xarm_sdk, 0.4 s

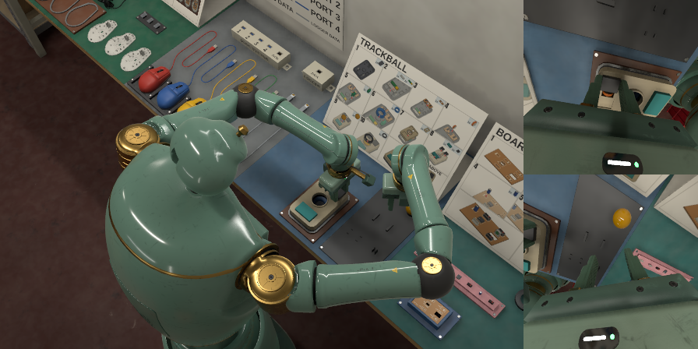R 517 -239 117, 1 -1 -100, 66 -75 1, 48. L 460 -74 55, 0 0 -100, -100 -2 0, 31. Base. Camera -178 -669 1551, 30 45 -84, 74 -67 -9
right.set_servo_cartesian([517.4, -239.4, 116.9, 179.4, -0.2, 41.3])
right.set_gripper_position(371)
left.set_servo_cartesian([459.9, -73.7, 55.1, -180.0, -0.2, -88.8])
left.set_gripper_position(238)
base.move(0.0, 0.0, 0.0)

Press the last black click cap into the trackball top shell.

right.set_servo_cartesian([517.4, -239.4, 117.0, 179.4, -0.2, 41.3])
left.set_servo_cartesian([459.4, -73.6, 53.5, -179.8, 0.3, -88.8])
left.set_gripper_position(354)
base.move(0.0, 0.1, 0.0)
